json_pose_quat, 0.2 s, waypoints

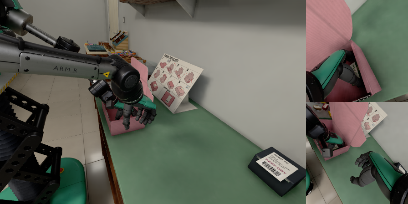R 445 -335 166, -12 8 -99, 87 49 -7, 43, tips 15 18 125, 21 76 125, 4 76 125, -12 77 122, -27 78 109. L 472 -160 22, -1 -1 -100, -100 -1 1, 92, tips 15 7 124, 21 -101 126, 4 -100 125, -12 -101 121, -27 -98 106. Base. Camera 312 -688 457, 43 76 -49, 89 -44 9
{"right": {"position": [0.445, -0.335, 0.166], "rotation": [0.071, -0.504, -0.861, -0.003], "gripper": 0.043, "thumb": [0.015, 0.018, 0.125], "index": [0.021, 0.076, 0.125], "middle": [0.004, 0.076, 0.125], "ring": [-0.012, 0.077, 0.122], "little": [-0.027, 0.078, 0.109]}, "left": {"position": [0.472, -0.160, 0.022], "rotation": [0.005, 0.710, -0.704, 0.000], "gripper": 0.092, "thumb": [0.015, 0.007, 0.124], "index": [0.021, -0.101, 0.126], "middle": [0.004, -0.100, 0.125], "ring": [-0.012, -0.101, 0.121], "little": [-0.027, -0.098, 0.106]}, "base": [0.000, 0.000, 0.000]}

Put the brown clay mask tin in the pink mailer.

{"right": {"ring": [-0.012, 0.076, 0.121]}, "left": {"position": [0.472, -0.160, 0.039], "gripper": 0.093, "ring": [-0.012, -0.102, 0.121], "little": [-0.027, -0.100, 0.104]}}
